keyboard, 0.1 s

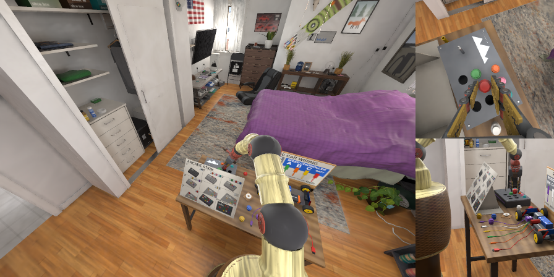R 143 912 709, -26 94 23, 66 -1 75, 33. Base. Camera 1020, 0 66 75, 100 0 0

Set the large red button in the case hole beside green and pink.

> f5 x5
